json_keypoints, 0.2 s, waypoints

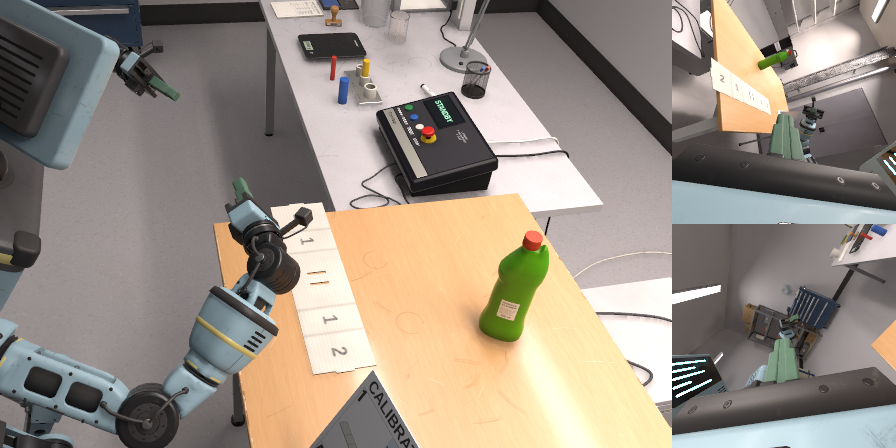R 558 -29 307, -12 99 7, 55 12 -83, 0. L 465 377 256, 63 -77 -9, -38 -41 83, 0. Base. Camera 415 -1038 1154, 23 70 -67, 97 -24 8
{"right": {"points": [572.8, -148.2, 298.6, 552.9, -30.6, 314.9, 563.9, -28.1, 298.3]}, "left": {"points": [389.4, 470.3, 267.0, 460.7, 373.3, 264.3, 468.4, 381.5, 247.7]}, "base": [0.0, 0.0, 0.000]}

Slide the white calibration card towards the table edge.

{"right": {"points": [586.7, -149.8, 279.0, 584.7, -34.4, 313.4, 591.4, -30.4, 294.5]}, "left": {"points": [414.5, 463.1, 240.4, 489.8, 370.8, 257.7, 495.6, 374.1, 238.5]}, "base": [0.0, -0.2, 0.000]}
